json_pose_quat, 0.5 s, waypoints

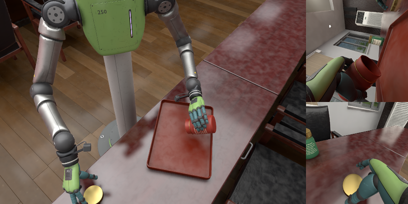R 637 -253 815, 22 40 -89, 89 -46 1, 96, tips 15 -10 124, 24 103 125, 6 104 125, -10 41 65, -22 40 58. L 517 271 862, 84 16 -51, -48 64 -60, 70, tips 16 -4 124, 21 -88 125, 4 -89 125, -12 -89 121, -28 -87 109. Camera 998 -115 1696, -62 20 -76, 30 95 0
{"right": {"position": [0.637, -0.253, 0.815], "rotation": [0.118, -0.830, -0.506, -0.204], "gripper": 0.096, "thumb": [0.015, -0.010, 0.124], "index": [0.024, 0.103, 0.125], "middle": [0.006, 0.104, 0.125], "ring": [-0.010, 0.041, 0.065], "little": [-0.022, 0.040, 0.058]}, "left": {"position": [0.517, 0.271, 0.862], "rotation": [0.474, -0.402, 0.770, -0.142], "gripper": 0.070, "thumb": [0.016, -0.004, 0.124], "index": [0.021, -0.088, 0.125], "middle": [0.004, -0.089, 0.125], "ring": [-0.012, -0.089, 0.121], "little": [-0.028, -0.087, 0.109]}}

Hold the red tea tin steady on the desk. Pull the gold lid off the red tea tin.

{"right": {"position": [0.595, -0.300, 0.909], "rotation": [0.121, -0.829, -0.509, -0.201], "thumb": [0.015, -0.010, 0.123], "ring": [-0.010, 0.041, 0.066], "little": [-0.022, 0.039, 0.059]}, "left": {"position": [0.512, 0.260, 0.886], "rotation": [0.585, -0.284, 0.759, -0.035], "gripper": 0.055, "thumb": [0.018, -0.048, 0.116], "index": [0.020, -0.064, 0.123], "middle": [0.004, -0.076, 0.124], "ring": [-0.012, -0.084, 0.121], "little": [-0.027, -0.084, 0.110]}}
